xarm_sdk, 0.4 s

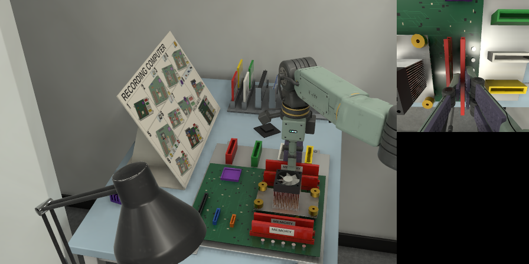R 572 25 75, 1 0 -100, 0 -100 0, 6. Base. Camera 509 1024 809, 24 -81 -54, -97 -25 -5
arm.set_servo_cartesian([571.8, 25.2, 75.5, 179.8, -0.3, 0.2])
arm.set_gripper_position(41)
base.move(0.0, 0.0, 0.0)

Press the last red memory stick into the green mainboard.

arm.set_servo_cartesian([571.6, 25.5, 68.7, 180.1, -0.3, 0.1])
arm.set_gripper_position(0)
base.move(0.1, -0.1, 0.0)
